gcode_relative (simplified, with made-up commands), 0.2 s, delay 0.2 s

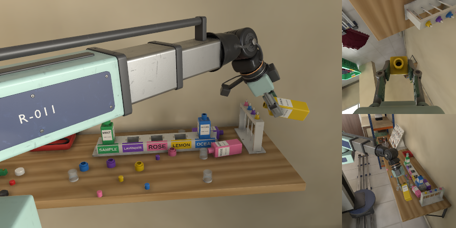R 510 -647 226, 20 -58 -79, 93 -15 34, 39. Camera -198 -315 530, 91 -5 -40, -7 -100 -3

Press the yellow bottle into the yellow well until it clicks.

G91 G1 X28.7 Y38.3 Z3.0 A8.6 B-8.0 C-7.2 S29.2
